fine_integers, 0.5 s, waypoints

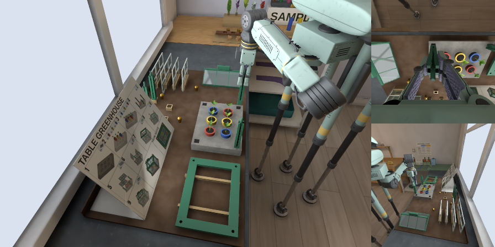R 447 -67 199, 0 0 -100, 50 87 0, 19. Base. Camera 939 649 750, -22 -69 -69, -94 33 -2
44735,-6711,19922,8155,30322,-10,1937,0,0,0

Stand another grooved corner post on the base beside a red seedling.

44761,-6699,17242,8155,30297,-39,38,29,-8,8
